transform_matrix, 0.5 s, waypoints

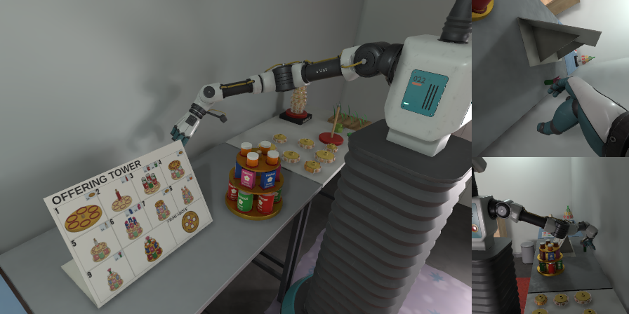R 417 -688 138, 31 -38 -87, 78 63 0, 70, tips 15 4 125, 24 89 125, 6 89 125, -10 41 66, -21 39 59. Base. Camera 968 240 721, -59 -63 -50, -76 65 6
matrix: -0.548 0.777 0.310 0.417 0.676 0.629 -0.383 -0.688 -0.492 0.000 -0.870 0.138; gripper: 0.070; thumb: 0.015 0.004 0.125; index: 0.024 0.089 0.125; middle: 0.006 0.089 0.125; ring: -0.010 0.041 0.066; little: -0.021 0.039 0.059
base: 0.000 0.000 0.000

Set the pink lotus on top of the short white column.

matrix: -0.547 0.777 0.312 0.416 0.677 0.630 -0.380 -0.691 -0.491 0.003 -0.871 0.137; gripper: 0.069; thumb: 0.015 0.003 0.125; index: 0.024 0.088 0.125
base: 0.043 -0.011 0.050
